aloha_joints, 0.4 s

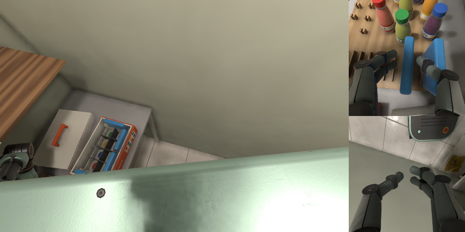R joints -43 0 109 0 -57 -90, 183 -237 854, 15 0 -99, -1 100 0, 12, tips 0 -15 146, 12 14 147, -12 14 147. L joints -5 43 56 22 -94 -131, 154 646 916, -65 21 -73, 35 93 -4, 37, tips 0 27 146, 12 -27 146, -12 -26 146. Torso joints 945. Base. Camera 113 -4 1686, 44 -4 -90, -10 -100 0
[-0.095, 0.752, 0.971, 0.392, -1.641, -2.292, 0.29, 0.000, 0.027, 0.146, 0.012, -0.027, 0.146, -0.012, -0.026, 0.146, -0.756, 0.004, 1.909, 0.006, -1.003, -1.577, 0.09, 0.000, -0.015, 0.146, 0.012, 0.014, 0.147, -0.012, 0.014, 0.147, 0.945, 0.000, 0.000, 0.000]

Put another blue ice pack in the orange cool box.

[-0.087, 0.748, 0.965, 0.386, -1.642, -2.293, 0.29, 0.000, 0.027, 0.146, 0.012, -0.027, 0.146, -0.012, -0.027, 0.146, -0.757, 0.003, 1.909, 0.006, -1.003, -1.577, 0.09, 0.000, -0.015, 0.146, 0.012, 0.014, 0.147, -0.012, 0.014, 0.147, 0.945, 0.000, 0.000, 0.000]
